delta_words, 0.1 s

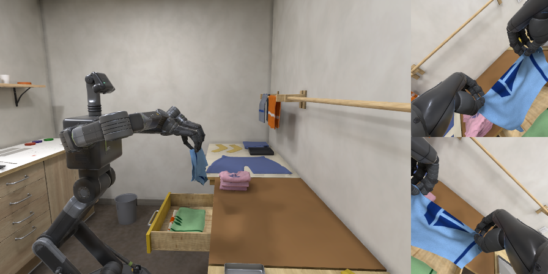R -55 267 1152, 31 95 0, 95 -31 1, 0, tips 17 44 121, 21 58 125, 4 58 125, -13 53 122, -28 55 110. L -44 267 1331, 29 95 -11, -89 31 33, 0, tips 17 -44 122, 21 -59 125, 4 -57 125, -12 -53 122, -27 -55 109. Base. Camera 1390, 0 18 98, 100 1 0

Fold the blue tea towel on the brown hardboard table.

R left 1 away 1t500510496i499490497m500496498r500500500l500501500 L left 1 away 1t501488495i499511496m500505498r500500500l500500500 B502499500
